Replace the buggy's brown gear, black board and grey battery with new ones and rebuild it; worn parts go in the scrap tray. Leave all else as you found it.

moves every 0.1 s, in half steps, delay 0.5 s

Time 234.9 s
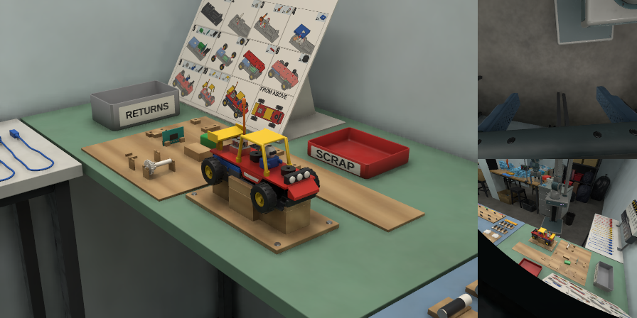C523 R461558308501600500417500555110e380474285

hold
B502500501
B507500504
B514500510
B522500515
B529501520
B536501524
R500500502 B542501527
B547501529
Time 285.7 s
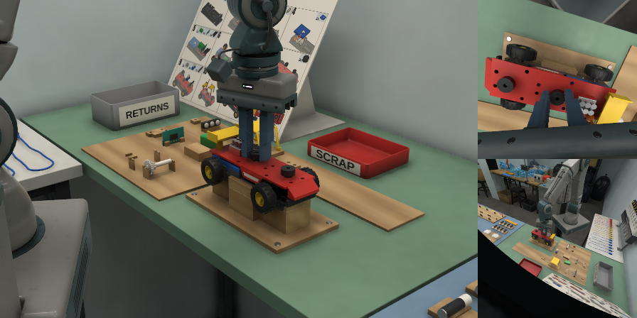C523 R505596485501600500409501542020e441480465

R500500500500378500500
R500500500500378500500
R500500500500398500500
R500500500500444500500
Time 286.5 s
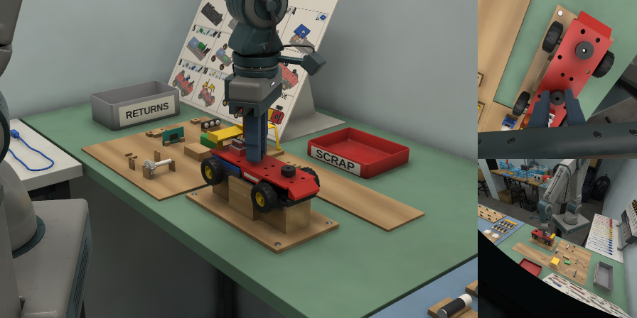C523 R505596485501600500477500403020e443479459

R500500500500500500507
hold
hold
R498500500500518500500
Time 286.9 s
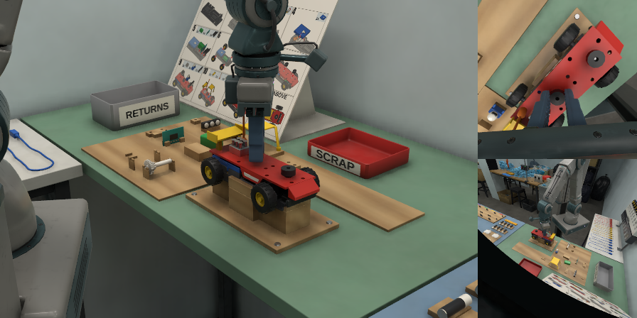C523 R505596485501600500492500400020e444479458

R498500500500564500500
R500500500500604500500
R500500500500620500500
R500500500500622500500
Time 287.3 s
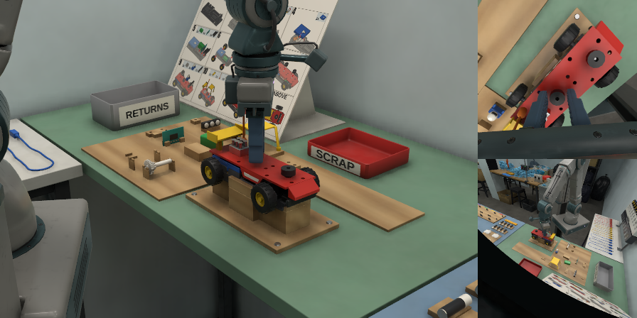C523 R505596485501600500492500400027e444480458

R500500500500620500500
R500500500500620500500
R500500500498622500500
R500500500498622502500e498502511
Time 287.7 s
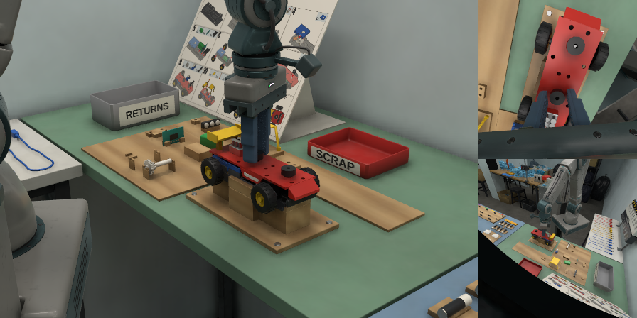C523 R505596485501600500443501418027e443479459

R500500500500622500500
R502500500500622500500
R500500502500620500500
R500500500500620500500
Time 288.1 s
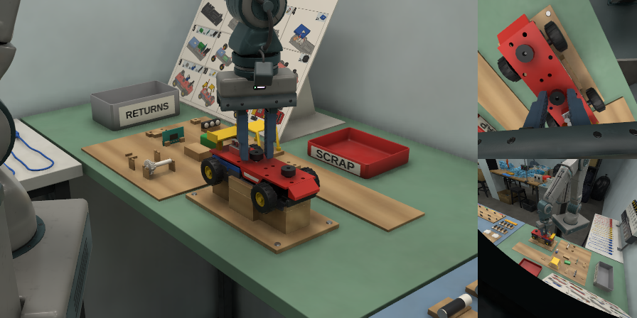C523 R505596485501600500400501493027e442479463

R500500500500622500500
R500500500500622500500
R500500500498620500500
R498500500498620500500
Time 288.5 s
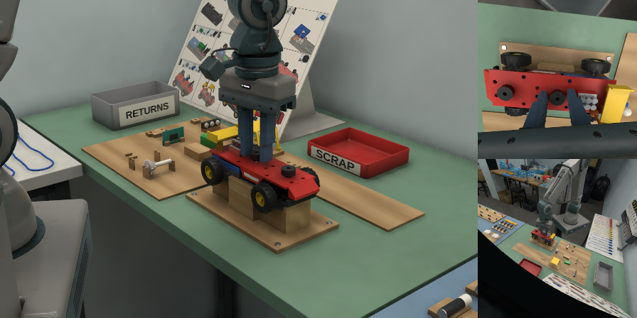C523 R505596485500600500432500573027e441480465

R500500500500622500500
R500500500500622500500
R500498500500622500500
R500500500500620500500
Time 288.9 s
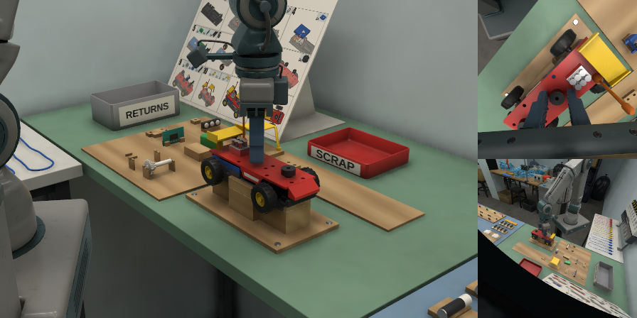C523 R505596485500600500514500599027e440480469

R500500500498620500500e492504522
R500500500498622500500
R500500500500622498500
R500500500500602498473
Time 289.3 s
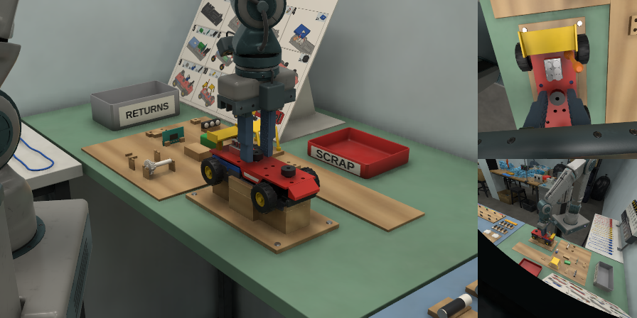C523 R505596485500600500586500551027e438481474

R500500500500556500500
hold
R500500500500502500500
R500500500500482500500
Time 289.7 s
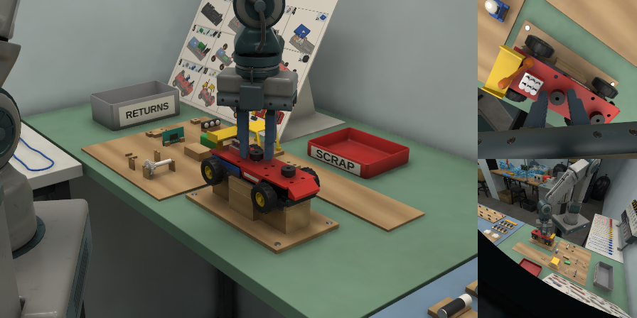C523 R505596485500600500594500465027e436482479

R500500500500436500500
R500500500500396500500
R500500500500380500500
R500500500500378500500
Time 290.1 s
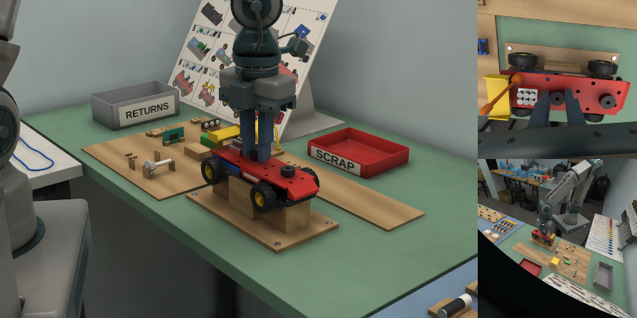C523 R505596485500600500575500434020e435484483

R500500500500378500500
R500500500500380500500
R500500500500380500500
R500500500500378500500
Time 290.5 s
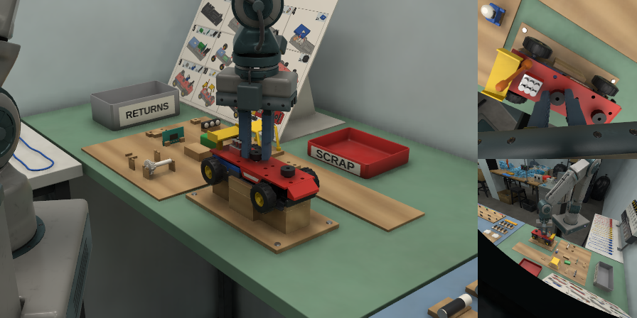C523 R505596485500600500598500481020e436482480

R500500500500378502500
R500500500500378502500
R500500500500380500500
R500500500502380500500
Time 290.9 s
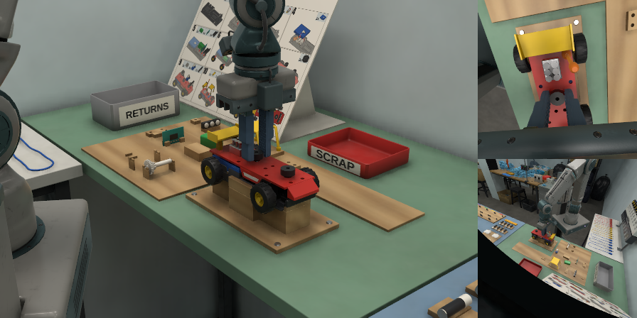C523 R505596485500600500583500555020e438481474

R500500500500378502500
R500500500500378500500
R500500500500378500500
R500500500500378500500
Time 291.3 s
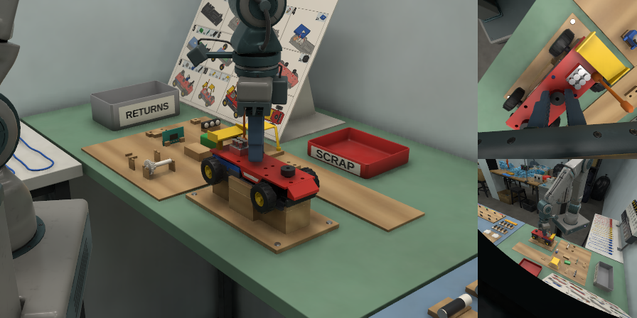C523 R505596485500600500498500600020e439480469

R500500500500380502500
R500500500500380502500
R500500500500378500500
R500500500502378500500
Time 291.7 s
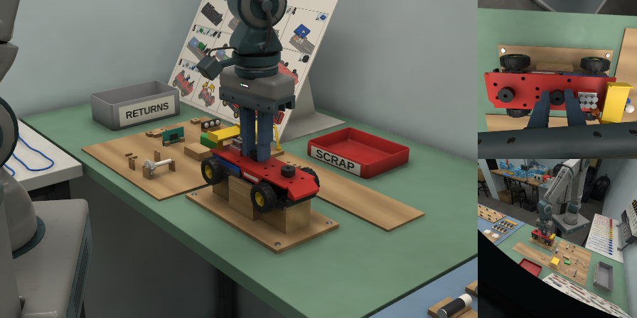C523 R505596485501600500421500561020e441480465

R500500500502380500500
R500500500500380500500
R500500500500378500500
R500498500500396500500
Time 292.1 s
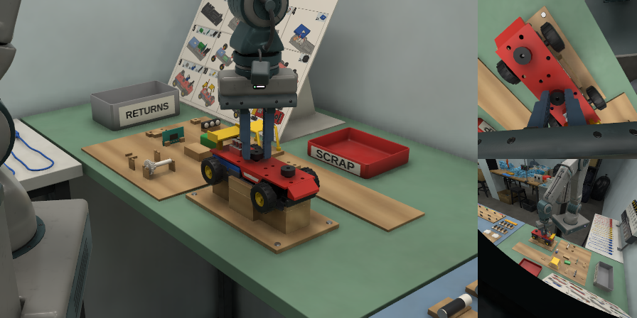C523 R505596485500600500403500477020e442480462

R500494500500442500500
R498492500
hold
hold
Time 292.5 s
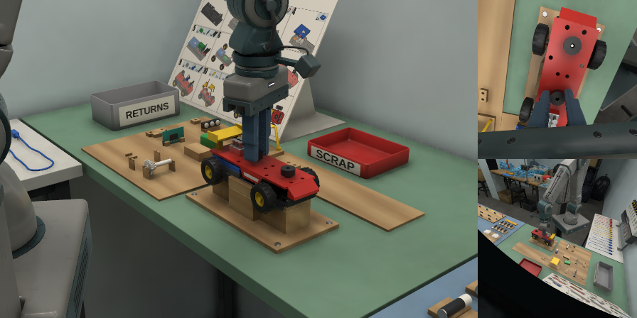C523 R505596485500600500457500410020e443480459

R500500500
hold
R500494498
R501482496
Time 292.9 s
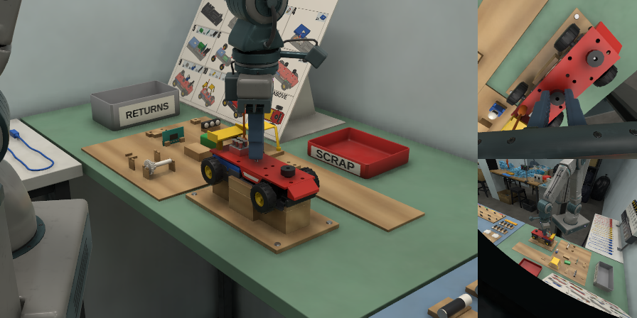C523 R505595485500600500492500400020e443479458

R501474485500506500500
R502478469500524500500
R507488452500548500500
R512494440500574500500
R517496433500592500500
R521500433500602500500
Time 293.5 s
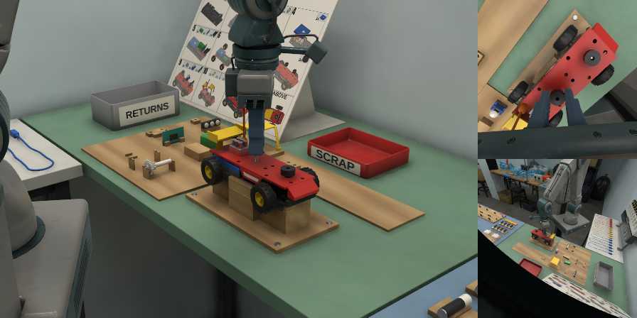C523 R505592484500600500492500400020e442479457

R527506433498604500500
R532510436498604500500e527508493
R537514440500604500500
R540520443500604500500
